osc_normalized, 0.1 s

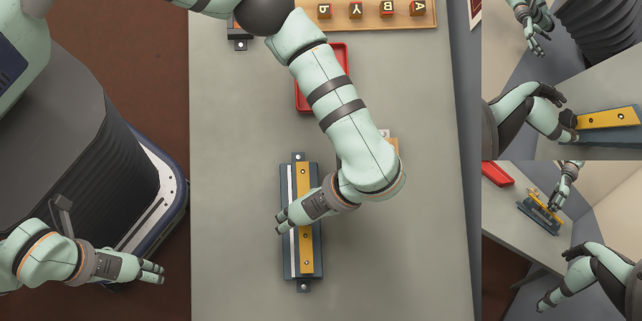R 329 -40 145, 0 0 -100, 91 42 0, 81, tips 13 -10 103, 18 89 104, 3 90 105. L 488 200 111, 1 -1 -100, 33 94 0, 52, tips 9 -2 104, 20 -67 105, 5 -67 105. Base. Camera 492 39 1223, -12 15 -98, 78 63 0

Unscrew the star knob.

[0.003, -0.002, -0.001, 0.000, 0.000, 0.000, -1.00, 0.000, 0.000, 0.000, 0.000, 0.000, 0.000, 0.000, 0.000, 0.000, 0.007, 0.000, -0.002, 0.000, 0.000, 0.000, -0.13, -0.010, -0.025, 0.001, 0.000, 0.000, 0.000, 0.000, 0.000, 0.000, 0.000, 0.000, 0.000]
